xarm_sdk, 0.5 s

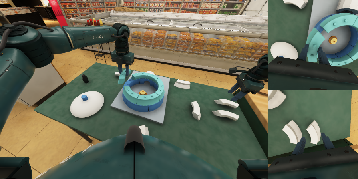R 443 -562 92, 0 0 -100, 91 -42 0, 54. L 553 60 168, 0 1 -100, -37 -93 0, 32. Base. Head 0 46. Camera 110 0 480, 70 0 -72, 0 -100 0
right.set_servo_cartesian([442.8, -561.7, 91.7, -179.8, -0.1, 65.2])
right.set_gripper_position(421)
left.set_servo_cartesian([553.2, 59.6, 167.7, -179.7, 0.4, -21.6])
left.set_gripper_position(251)
base.move(0.0, 0.0, 0.0)
head.move(0.0, 45.8)

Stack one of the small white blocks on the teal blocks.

right.set_servo_cartesian([437.2, -578.8, 89.9, -180.0, 0.1, 66.3])
left.set_servo_cartesian([553.5, 40.9, 164.9, -179.9, -0.2, -20.8])
left.set_gripper_position(8)
base.move(0.1, -0.1, 0.0)
